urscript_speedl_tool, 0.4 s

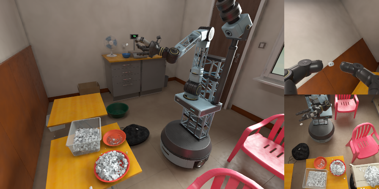R -40 112 1044, -92 -25 29, 10 55 83, 36, tips 0 -31 158, 30 125 157, 0 29 160, -30 125 157. Camera 923, 1 45 89, 100 -3 0

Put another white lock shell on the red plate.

speedl(in_tool([-0.077, 0.011, 0.043, 0.00, 0.00, 0.00]), a=5)
rq_move(195)
set_thumb([0.000, 0.000, 0.000])
set_index([0.000, 0.000, 0.000])
set_middle([0.000, 0.000, 0.000])
set_ring([0.000, 0.000, 0.000])
